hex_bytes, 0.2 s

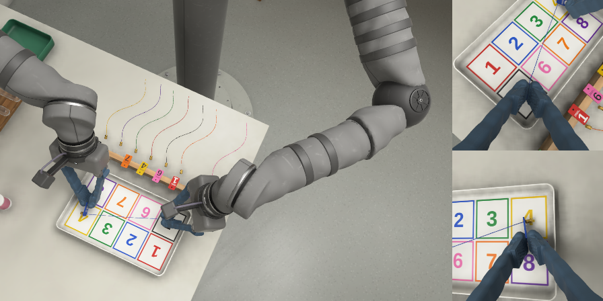R -215 844 167, -3 89 -45, -96 10 28, 0. L -42 824 125, -53 85 -7, -14 0 99, 0. Camera 1669, 9 94 32, 100 -9 0

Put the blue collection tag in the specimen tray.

800800800800800800E02800800800800800800FFF
